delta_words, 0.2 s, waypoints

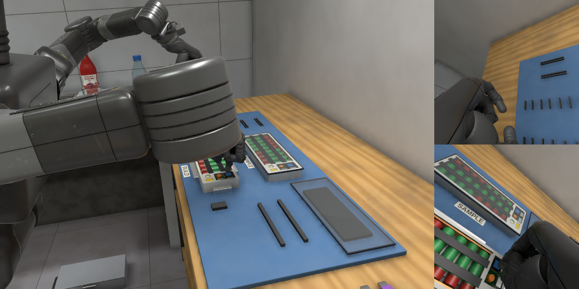R 3 354 657, 0 100 0, 98 0 21, 0, tips 21 44 80, 17 50 125, 6 44 74, -10 40 66, -23 39 60. L -93 244 1035, -1 100 0, -75 0 -66, 11, tips 18 -28 106, 17 -66 108, 6 -43 74, -10 -40 66, -22 -39 60. Base. Camera 407, -2 41 91, 100 5 0

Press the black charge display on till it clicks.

R right 0t500500500i500498500m501501500r500500500l500500500 L right 0 open 1t500500500i500500500m500500500r500500500l500500500 B500500500
